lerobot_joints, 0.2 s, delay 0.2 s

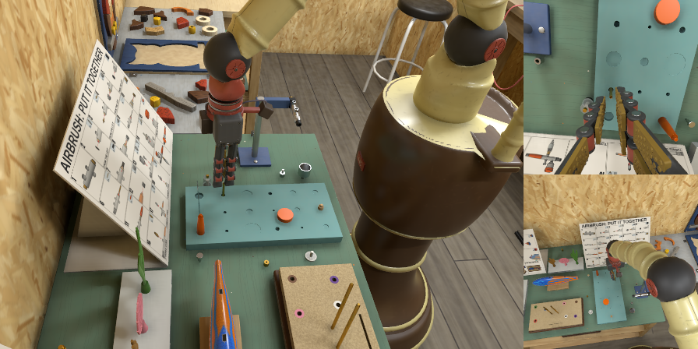R joints -19 21 34 83 0 42 9, 599 192 84, 0 0 -100, -17 99 0, 15. Torso joints 255. Base. Camera 634 855 713, -13 -72 -68, -99 9 10
{"j1.pos": -18.7, "j2.pos": 20.6, "j3.pos": 34.0, "j4.pos": 82.9, "j5.pos": -0.2, "j6.pos": 42.3, "j7.pos": 9.0, "grip.pos": 11, "t1.pos": 255.0, "forward.pos": 0.0, "left.pos": 0.0, "turn_left.pos": 0.0}

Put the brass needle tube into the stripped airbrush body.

{"j1.pos": -18.6, "j2.pos": 22.1, "j3.pos": 34.6, "j4.pos": 82.4, "j5.pos": -0.3, "j6.pos": 40.7, "j7.pos": 9.0, "grip.pos": 11, "t1.pos": 255.0, "forward.pos": 0.0, "left.pos": 0.0, "turn_left.pos": 0.0}
